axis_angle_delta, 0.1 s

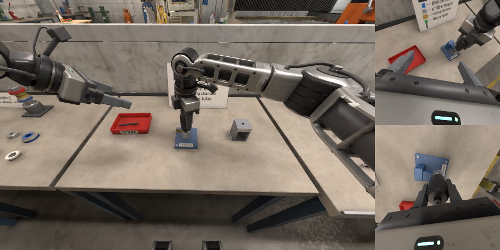R 466 4 129, 0 0 -100, -93 -36 0, 42. L 439 206 257, 53 -51 -67, -69 -72 0, 110. Base. Head 0 45. Camera 122 0 453, 71 0 -71, 0 -100 0

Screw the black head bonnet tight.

right position: -0.1 0.0 0.0; rotation: 0.00 0.00 1.00 1.0; gripper: 0.1
left position: 0.0 0.0 0.0
base: 0.0 0.0 0.0
